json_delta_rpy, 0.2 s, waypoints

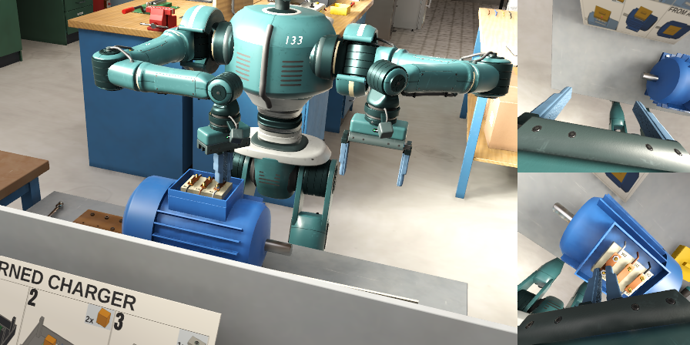R 391 -12 258, 0 0 -100, 79 -62 0, 9. L 378 316 325, 0 -1 -100, 0 -100 1, 110. Base. Camera 1507 409 850, -86 -26 -44, -31 95 5

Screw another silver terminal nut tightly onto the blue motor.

{"right": {"position": {"x": -0.1, "y": 0.2, "z": 0.0}, "rotation": {"roll": 0.0, "pitch": 0.0, "yaw": -26.0}, "grip": 0.00}, "left": {"position": {"x": 0.1, "y": -0.1, "z": -0.1}}, "base": {"forward": -0.1, "left": -0.1, "turn_left": 0.0}}
